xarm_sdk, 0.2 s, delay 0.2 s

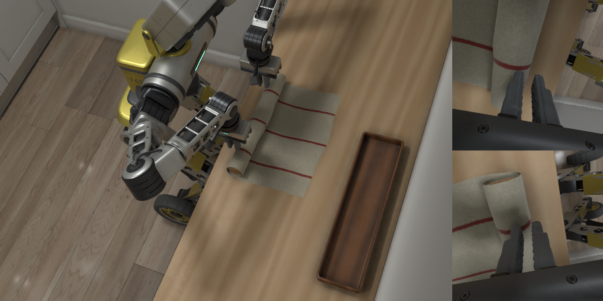R 271 -178 71, 0 0 -100, -100 5 0, 12. L 282 48 70, 0 0 -100, -100 4 0, 12. Base. Camera 740 -877 1551, -29 40 -87, 92 36 -14
right.set_servo_cartesian([271.4, -178.4, 70.9, -179.8, 0.0, -92.6])
right.set_gripper_position(94)
left.set_servo_cartesian([281.6, 48.4, 69.5, -179.8, 0.1, -92.6])
left.set_gripper_position(91)
base.move(0.0, 0.0, 0.0)

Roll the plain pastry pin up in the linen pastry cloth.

right.set_servo_cartesian([271.5, -178.4, 62.8, -180.0, 0.0, -92.6])
left.set_servo_cartesian([281.9, 47.6, 62.7, -180.0, 0.1, -92.6])
base.move(-0.1, 0.0, 0.0)
